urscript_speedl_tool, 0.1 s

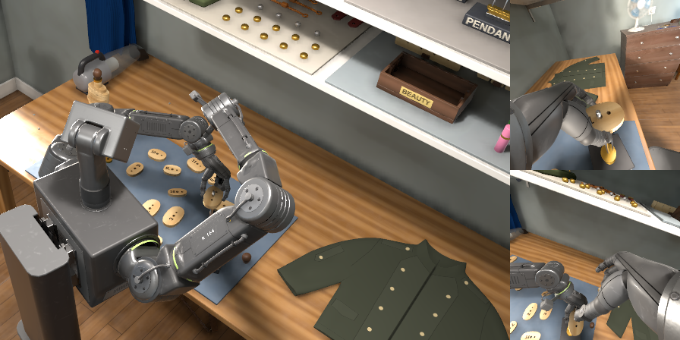R 23 1044 1219, -31 91 27, 66 0 75, 51, tips 13 -4 104, 13 83 105, 5 37 62, -9 33 55, -18 32 50. L 30 1309 1223, -11 87 -49, -97 1 23, 34, tips 13 -7 104, 13 -67 105, 5 -38 53, -9 -36 47, -18 -35 43. Base. Camera 1596, 8 70 71, 99 -11 0

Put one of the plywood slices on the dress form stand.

speedl(in_tool([0.000, 0.000, 0.000, 0.00, 0.00, 0.00]), a=5) # right
rq_move(91) # right
set_thumb([0.000, 0.000, 0.000]) # right
set_index([0.000, 0.000, 0.000]) # right
set_middle([0.000, 0.000, 0.000]) # right
set_ring([0.000, 0.000, 0.000]) # right
set_little([0.000, 0.000, 0.000]) # right
speedl(in_tool([-0.032, 0.003, 0.057, 0.00, 0.00, 0.00]), a=5) # left
rq_move(197) # left
set_thumb([0.000, 0.000, 0.000]) # left
set_index([0.000, 0.000, 0.000]) # left
set_middle([0.000, 0.000, 0.000]) # left
set_ring([0.000, 0.000, 0.000]) # left
set_little([0.000, 0.000, 0.000]) # left
set_base([0.000, 0.000, 0.00])
